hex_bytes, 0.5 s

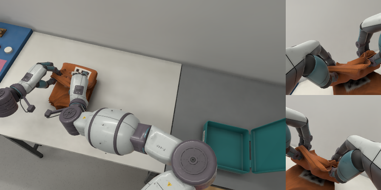R -225 849 508, -13 81 58, 17 -55 82, 4, tips 23 49 151, 30 73 155, 6 73 155. L -339 848 538, 38 80 47, -19 56 -80, 3, tips 23 -49 151, 30 -73 154, 6 -73 154. Base. Camera 986, 6 88 47, 100 -7 0

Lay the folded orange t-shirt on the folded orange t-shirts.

7F87538497E1816806FFF8008008008008008008008008007EF8A584081C801807FFF800800800800800800800800800800800800
